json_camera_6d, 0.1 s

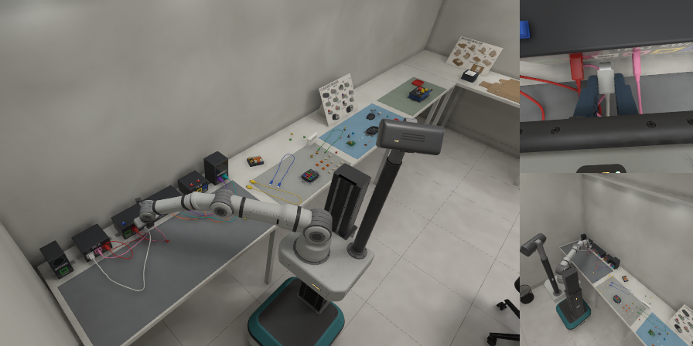R -583 268 1695, -36 46 81, 70 -44 56, 19. Base. Camera 1419, 6 -75 -66
{"arm": {"position": [-0.583, 0.268, 1.695], "rotation": [-0.613, -0.772, 0.166, 0.702, -0.437, 0.562], "gripper": 0.019}, "base": [0.000, 0.000, 0.000]}

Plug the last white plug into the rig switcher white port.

{"arm": {"position": [-0.585, 0.277, 1.706], "rotation": [-0.614, -0.772, 0.164, 0.701, -0.437, 0.564], "gripper": 0.000}, "base": [0.000, 0.000, 0.000]}
